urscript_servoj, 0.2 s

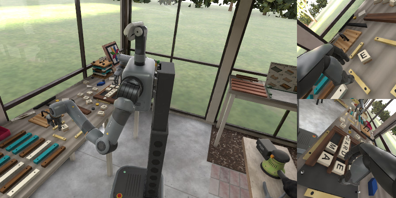R joints -21 68 22 72 110 -90 -96, 305 -626 930, -1 3 -100, 43 90 2, 54, tips 17 12 124, 27 82 125, 6 82 125, -13 41 62. L joints 13 24 -24 111 29 -74 0, 550 121 935, 0 0 -100, -81 59 0, 45, tips 17 -16 124, 26 -77 125, 6 -78 125, -13 -40 67. Torso joints 746. Base. Camera -53 1026 1744, 3 -86 -51, -99 -8 8
servoj([-0.3641, 1.1949, 0.3886, 1.2621, 1.9111, -1.5763, -1.6779]) # right
rq_move(112) # right
set_thumb([0.017, 0.012, 0.124]) # right
set_index([0.027, 0.082, 0.125]) # right
set_middle([0.006, 0.082, 0.125]) # right
set_ring([-0.013, 0.041, 0.062]) # right
servoj([0.2260, 0.4182, -0.4189, 1.9427, 0.5085, -1.2893, -0.0026]) # left
rq_move(137) # left
set_thumb([0.017, -0.016, 0.124]) # left
set_index([0.026, -0.077, 0.125]) # left
set_middle([0.006, -0.078, 0.125]) # left
set_ring([-0.013, -0.040, 0.067]) # left
set_torso([0.746])
set_base([0.000, 0.000, 0.0000])

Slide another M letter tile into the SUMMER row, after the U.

servoj([-0.4428, 1.1666, 0.4764, 1.2799, 1.9081, -1.4810, -1.6114]) # right
rq_move(110) # right
set_thumb([0.017, 0.011, 0.124]) # right
set_index([0.026, 0.082, 0.125]) # right
set_middle([0.006, 0.083, 0.125]) # right
set_ring([-0.013, 0.040, 0.066]) # right
rq_move(136) # left
set_middle([0.006, -0.077, 0.125]) # left
set_base([0.000, 0.000, -0.0002])
